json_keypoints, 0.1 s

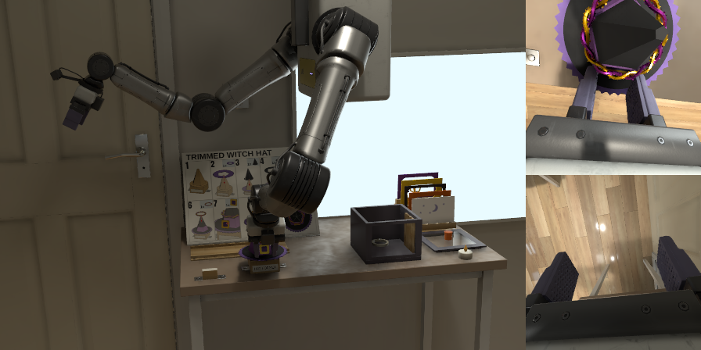R 725 -170 410, 50 0 -87, 0 -100 0, 94. L 225 65 73, 1 -39 -92, -100 1 -1, 36. Base. Camera 399 1548 628, -11 -97 -23, -99 13 -3
{"right": {"points": [665.3, -169.8, 514.3, 725.5, -112.7, 410.6, 725.1, -226.7, 410.3]}, "left": {"points": [223.7, 112.5, 183.5, 196.7, 65.7, 72.7, 252.4, 65.1, 73.4]}, "base": [0.0, 0.0, 0.000]}

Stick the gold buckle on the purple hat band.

{"right": {"points": [665.3, -169.9, 514.4, 725.5, -112.9, 410.6, 725.1, -226.9, 410.3]}, "left": {"points": [223.7, 112.5, 183.4, 196.7, 65.7, 72.7, 252.4, 65.1, 73.4]}}
